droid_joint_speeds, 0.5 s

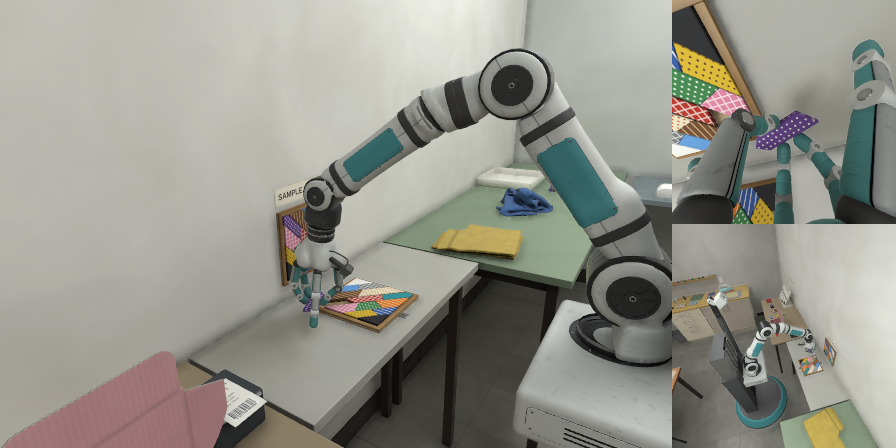R joints -8 26 99 0 45 -12, 638 83 61, 15 3 -99, 93 34 15, 26, tips 0 -22 147, 104 -34 136, 12 16 147, -12 17 147, -108 -35 134. Torso joints 412. Base. Camera 48 778 542, 57 -76 -32, -81 -59 -4

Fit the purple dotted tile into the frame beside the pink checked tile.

[0.09, -0.19, 0.30, 0.00, -0.20, -1.89, 0.93, 0.000, 0.000, 0.000, 0.000, 0.000, 0.000, 0.000, 0.000, 0.000, 0.000, 0.000, 0.000, 0.000, 0.000, 0.000, 0.000, 0.000, 0.000, 0.000]
